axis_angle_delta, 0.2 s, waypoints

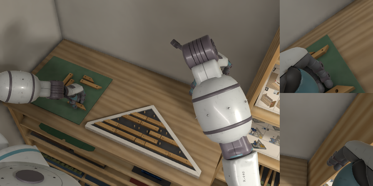R 716 60 568, 0 0 -100, 100 0 0, 119, tips 21 -14 152, 30 130 154, 6 130 155. L 465 641 31, -1 0 -100, -90 -44 1, 24, tips 21 -36 153, 34 -80 155, 9 -81 155. Base. Camera 54 -342 1391, 41 48 -78, 78 -62 3

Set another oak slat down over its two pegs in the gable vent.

right position: 0.0 0.0 0.0
left position: 0.0 0.0 -0.4; rotation: 0.72 -0.52 -0.46 0.1; thumb: 0.0 0.0 0.0; index: 0.0 0.1 0.0; middle: 0.0 0.1 0.0
base: 0.0 0.0 0.0
